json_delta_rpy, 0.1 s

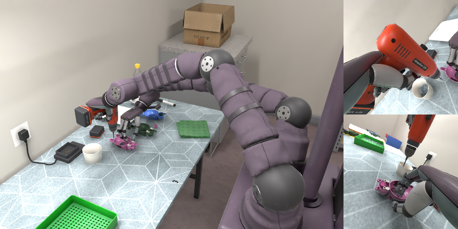R 735 -208 710, -6 39 -92, 43 84 33, 25, tips 15 22 139, 23 62 141, 6 62 141, -9 33 68, -22 33 61. L 769 -39 874, 24 8 -97, -93 29 -21, 0, tips 53 -51 126, 18 -24 103, 5 -26 73, -8 -23 67, -19 -21 73. Camera 85 770 1505, 35 -79 -50, -91 -42 2

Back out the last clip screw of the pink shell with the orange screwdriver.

{"right": {"position": {"x": 0.0, "y": -1.6, "z": 3.1}}, "left": {"position": {"x": 7.7, "y": 12.2, "z": 0.2}, "rotation": {"roll": -0.4, "pitch": 0.0, "yaw": 0.0}}}
